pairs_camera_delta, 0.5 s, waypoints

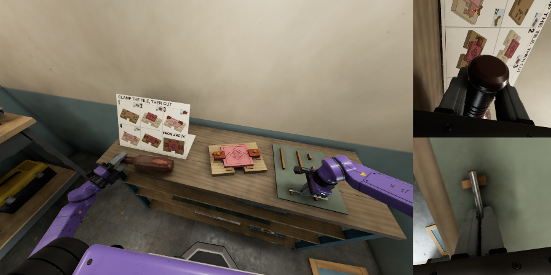R 435 244 612, -1 68 74, 25 -71 66, 7. L -394 98 670, 45 -65 61, 1 -68 -73, 38. Base. Camera 649, 0 -68 -73

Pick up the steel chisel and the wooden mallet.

R: position x=+0 y=+1 z=+0 rotation rx=+0.0 ry=-0.3 rz=+0.4 grip=+13 | L: position x=+1 y=-1 z=-2 rotation rx=+0.0 ry=+0.9 rz=-0.9 grip=-38 | base forward=+0 left=+0 turn_left=+0.0
